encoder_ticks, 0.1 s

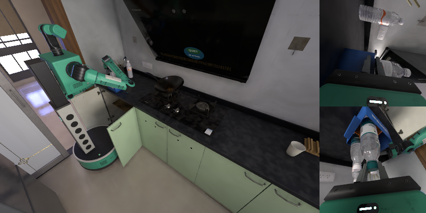R joints 54 26 -58 128 50 -88 31, 485 16 1066, 38 48 -79, -79 62 0, 30. L joints -8 8 0 107 -93 36 13, 567 164 898, 79 -61 0, 0 0 100, 14. Torso joints 701. Base. Camera -283 -1352 1687, 59 51 -63, 63 -78 -3
2663,2339,1390,3506,2612,1046,2401,30,1952,2135,2047,3262,988,2461,2201,14,701,0,0,2048

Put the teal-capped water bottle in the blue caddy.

2636,2348,1375,3502,2584,1072,2390,0,1951,2134,2047,3259,988,2460,2199,0,701,0,0,2048
